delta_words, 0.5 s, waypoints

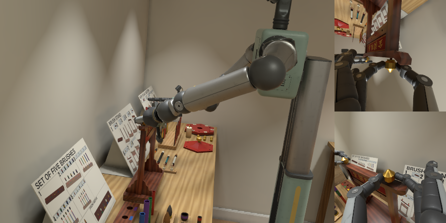R -14 394 1565, -90 8 -44, -44 2 90, 20, tips 0 -22 145, 23 84 143, 0 16 146, -23 79 145. L -53 392 1315, -35 44 83, -92 -1 -39, 20, tips 0 20 145, 23 -77 145, 0 -17 146, -23 -78 145. Base. Camera 743, 2 25 97, 100 -9 0

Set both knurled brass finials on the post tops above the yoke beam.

R down 1 near 1 tipnear 1 cw 15 close 15t500509497i500505497m500486495r500500500 L left 2 near 1 cw 15 close 14t500491496i500500500m500515495r500499500 B500500500
